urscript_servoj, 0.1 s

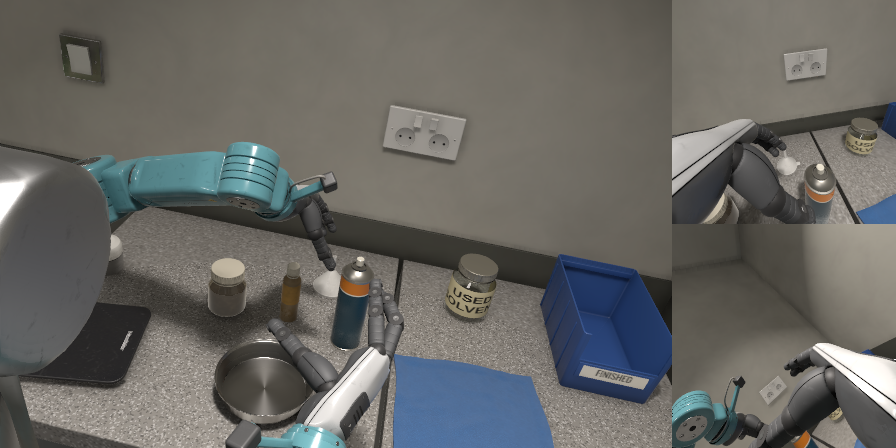R joints 44 22 -52 136 -20 -44 131, 452 45 279, 26 96 13, 90 -29 33, 96, tips 15 -12 123, 21 106 124, 4 106 125. L joints 91 47 -61 113 -137 102 -62, 600 244 202, 46 -30 -83, -54 -84 0, 82, tips 15 2 124, 21 -95 126, 4 -96 125. Torso joints 245. Camera 157 -303 662, 55 66 -52, 81 -57 13
servoj([0.7724, 0.3848, -0.8989, 2.3767, -0.3577, -0.7696, 2.2836]) # right
rq_move(0) # right
set_thumb([0.015, -0.012, 0.123]) # right
set_index([0.021, 0.106, 0.124]) # right
set_middle([0.004, 0.106, 0.125]) # right
servoj([1.5824, 0.8126, -1.0655, 1.9735, -2.3933, 1.7871, -1.0757]) # left
rq_move(36) # left
set_thumb([0.015, 0.002, 0.124]) # left
set_index([0.021, -0.095, 0.126]) # left
set_middle([0.004, -0.096, 0.125]) # left
set_torso([0.245])

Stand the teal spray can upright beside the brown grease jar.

servoj([1.5624, 0.7996, -1.0828, 1.9569, -2.4207, 1.7638, -1.0666]) # left
rq_move(41) # left
set_thumb([0.015, 0.001, 0.124]) # left
set_middle([0.004, -0.094, 0.125]) # left
